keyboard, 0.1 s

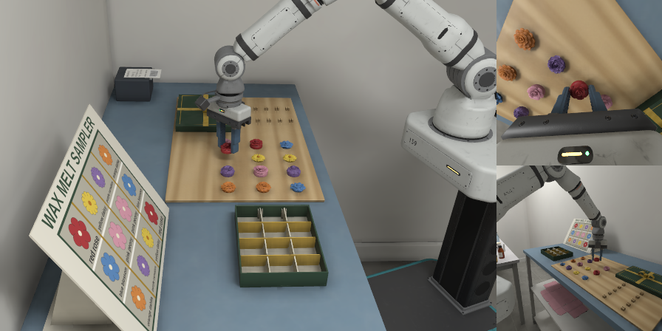R -24 665 1207, 1 100 0, -76 1 65, 35. Base. Camera 721, 2 51 86, 100 -4 0

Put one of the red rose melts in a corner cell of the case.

> d3 r5 s18 x4
